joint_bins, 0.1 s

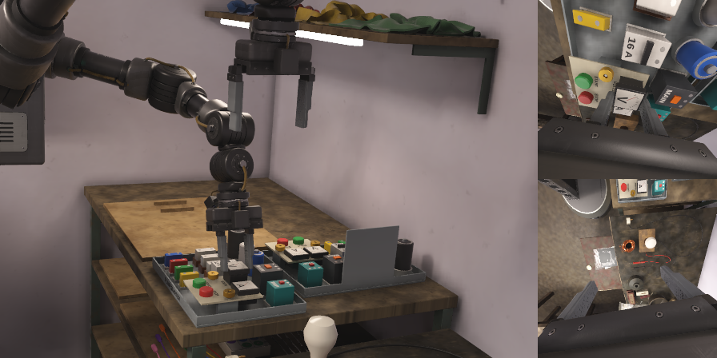R joints 153 46 -147 97 -83 37 -163, 461 -477 448, 0 0 -100, 97 26 0, 110. L joints 79 -15 -102 58 -59 -1 80, 513 -166 87, 3 -30 -95, 99 11 -1, 45. Torso joints 844. Camera 128 -1478 628, 31 92 -25, 95 -30 7

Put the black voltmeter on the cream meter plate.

128 128 128 128 128 128 128 255 127 128 127 126 129 128 127 76 128
